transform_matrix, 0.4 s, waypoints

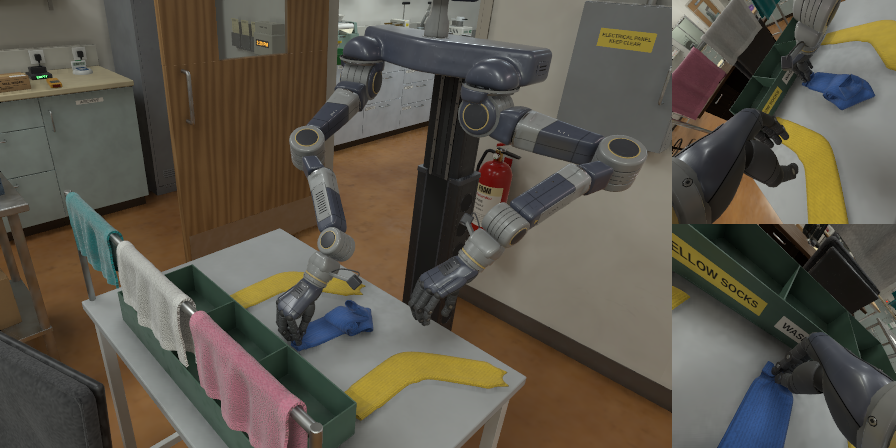R 574 118 21, 4 0 -100, 100 -5 4, 0, tips 15 42 125, 26 49 125, 4 51 126, -13 47 121, -27 49 109. L 401 358 154, 0 0 -100, -86 51 0, 40, tips 15 -20 125, 21 -74 125, 4 -74 125, -12 -75 121, -27 -77 109. Base. Camera 1133 829 794, -61 -65 -46, -74 67 4
right matrix: 0.052 0.998 0.038 0.574 0.999 -0.052 -0.001 0.118 0.001 0.038 -0.999 0.021; gripper: 0.000; thumb: 0.015 0.042 0.125; index: 0.026 0.049 0.125; middle: 0.004 0.051 0.126; ring: -0.013 0.047 0.121; little: -0.027 0.049 0.109
left matrix: -0.513 -0.858 0.002 0.401 -0.858 0.513 -0.002 0.358 0.001 -0.003 -1.000 0.154; gripper: 0.040; thumb: 0.015 -0.020 0.125; index: 0.021 -0.074 0.125; middle: 0.004 -0.074 0.125; ring: -0.012 -0.075 0.121; little: -0.027 -0.077 0.109
base: 0.000 0.000 0.000

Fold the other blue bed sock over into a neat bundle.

right matrix: 0.045 0.998 0.036 0.563 0.999 -0.045 0.001 0.121 0.002 0.036 -0.999 0.051; thumb: 0.017 0.066 0.115; index: 0.020 0.037 0.120; middle: 0.005 0.044 0.123
left matrix: -0.510 -0.860 0.002 0.401 -0.860 0.510 -0.001 0.358 0.000 -0.002 -1.000 0.154
base: 0.000 0.001 0.000
